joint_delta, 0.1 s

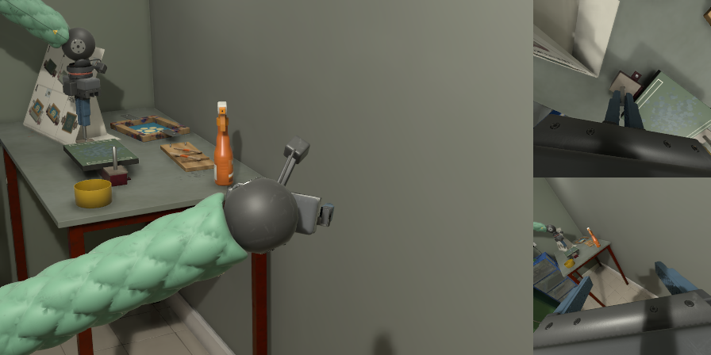R joints 19 26 4 91 93 -81 124, 817 -335 243, 34 90 -27, 91 -39 -13, 110. L joints 4 93 -40 92 -87 54 35, 509 822 92, -1 -1 -100, 58 -81 0, 9. Torso joints 757. Base. Camera 583 -1394 639, 18 93 -31, 98 -19 -1

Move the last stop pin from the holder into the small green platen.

L501497501499495499502491 B500500500
